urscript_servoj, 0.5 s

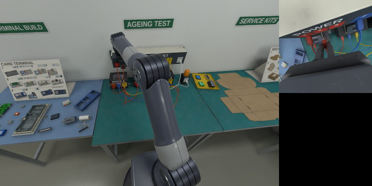R joints -19 47 42 -7 73 20, 684 193 226, 34 -1 -94, 0 -100 1, 13. Torso joints 429. Base. Head -6 47. Camera 20 146 654, 68 -7 -73, -10 -99 0
servoj([-0.3397, 0.8121, 0.7279, -0.1242, 1.2747, 0.3518])
rq_move(224)
set_torso([0.429])
set_base([0.000, 0.000, 0.0000])
set_head([-0.1044, 0.8206])

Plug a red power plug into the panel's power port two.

servoj([-0.3252, 0.8960, 0.5789, -0.1206, 1.3318, 0.3288])
rq_move(254)
set_base([0.000, 0.000, 0.0001])
